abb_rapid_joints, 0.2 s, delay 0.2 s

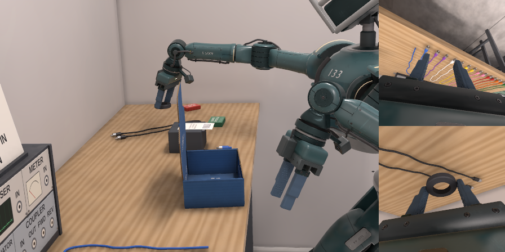R joints 94 55 -88 47 -98 76 -162, 605 -556 113, 32 -14 -94, 41 91 1, 60. L joints 130 113 -102 139 -96 98 -144, 297 421 152, 41 7 -91, -19 98 -1, 51. Torso joints 294. Base. Camera 423 1442 595, 4 -96 -28, -100 -3 -5
T_ROB_R: MoveAbsJ [93.5,54.6,-87.7,47.4,-97.7,75.9,-162.2], vmax, fine, tool0;
T_ROB_R: g_MoveTo 60.2;
T_ROB_L: MoveAbsJ [129.5,113.1,-101.8,139.3,-95.9,97.9,-143.6], vmax, fine, tool0;
T_ROB_L: g_MoveTo 50.9;
Set_torso [294.3];
Set_base [0.0,0.0,0.0];

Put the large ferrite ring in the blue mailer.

T_ROB_R: MoveAbsJ [93.5,54.6,-87.6,47.4,-97.7,75.9,-162.3], vmax, fine, tool0;
T_ROB_R: g_MoveTo 50.3;
T_ROB_L: MoveAbsJ [129.6,113.0,-101.7,139.4,-95.9,97.9,-143.5], vmax, fine, tool0;
Set_base [-6.1,27.6,0.0];
